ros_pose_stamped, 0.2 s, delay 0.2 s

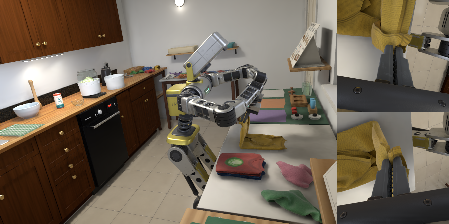R 320 -101 972, -35 20 -92, -94 -3 35, 4. L 327 57 972, -36 -17 -92, -93 11 34, 2. Base. Camera 479 -1436 1501, -39 87 -31, 92 36 -14
right_pose: {position: {x: 0.3202, y: -0.1013, z: 0.9721}, orientation: {x: 0.691, y: -0.694, z: -0.199, w: 0.052}}
right_gripper: {position: 0.0041}
left_pose: {position: {x: 0.3267, y: 0.0570, z: 0.9723}, orientation: {x: 0.664, y: -0.719, z: -0.059, w: 0.195}}
left_gripper: {position: 0.0024}
base: {forward: 0.0000, left: 0.0000, turn_left: 0.000}

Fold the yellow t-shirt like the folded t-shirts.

right_pose: {position: {x: 0.3634, y: -0.1043, z: 0.9486}, orientation: {x: 0.688, y: -0.685, z: -0.230, w: 0.062}}
right_gripper: {position: 0.0000}
left_pose: {position: {x: 0.3715, y: 0.0531, z: 0.9505}, orientation: {x: 0.648, y: -0.723, z: -0.076, w: 0.226}}
left_gripper: {position: 0.0000}
base: {forward: -0.0002, left: 0.0000, turn_left: 0.000}
